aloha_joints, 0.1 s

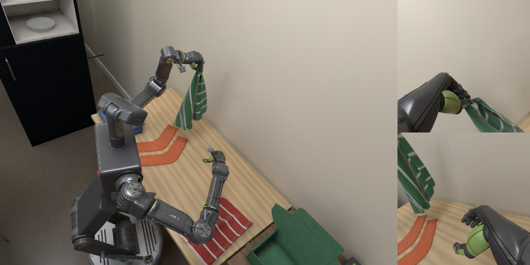R joints 71 39 -69 101 87 -47 44, 488 11 1070, -29 62 -73, 90 44 1, 52, tips 15 13 124, 21 80 125, 4 81 125, -13 81 122, -27 82 110. L joints 91 42 -20 103 38 -113 19, 499 349 1403, 48 17 -86, -86 -8 -50, 0, tips 15 -39 125, 22 -49 125, 4 -48 125, -13 -47 122, -28 -49 109. Torso joints 468. Base. Camera -4 -795 2217, 31 62 -72, 94 -31 14
[1.582, 0.729, -0.347, 1.801, 0.660, -1.968, 0.328, 0.00, 0.015, -0.039, 0.125, 0.022, -0.049, 0.125, 0.004, -0.048, 0.125, -0.013, -0.047, 0.122, -0.028, -0.049, 0.109, 1.244, 0.673, -1.209, 1.770, 1.525, -0.819, 0.774, 0.54, 0.015, 0.013, 0.124, 0.021, 0.080, 0.125, 0.004, 0.081, 0.125, -0.013, 0.081, 0.122, -0.027, 0.082, 0.110, 0.468, 0.000, 0.000, 0.000]

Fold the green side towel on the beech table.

[1.689, 0.751, -0.458, 1.812, 0.752, -1.970, 0.412, 0.00, 0.021, -0.079, 0.102, 0.018, -0.027, 0.114, 0.006, -0.036, 0.119, -0.013, -0.048, 0.122, -0.028, -0.049, 0.109, 1.225, 0.669, -1.185, 1.731, 1.607, -0.819, 0.709, 0.54, 0.015, 0.014, 0.124, 0.021, 0.080, 0.125, 0.004, 0.081, 0.125, -0.013, 0.081, 0.122, -0.027, 0.083, 0.110, 0.470, 0.000, 0.000, 0.000]
